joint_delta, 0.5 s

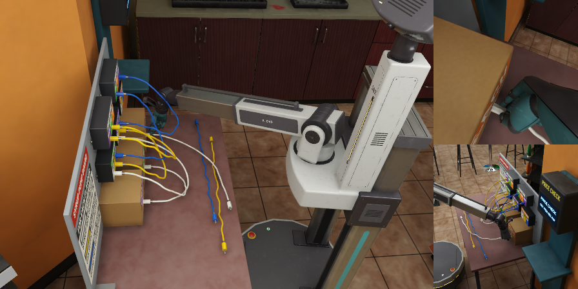R joints 31 76 288 8 -62 61, 763 -354 803, 26 59 -77, 10 -80 -59, 7, tips 11 36 122, 21 58 122, 4 58 124, -8 29 64, -17 31 56. Torso joints 707. Base. Camera 447 1151 2095, -1 -75 -66, -100 -4 6

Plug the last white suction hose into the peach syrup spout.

R502498497506504494493t508528487i500487496m501483492r500500498l501501502 B500500500
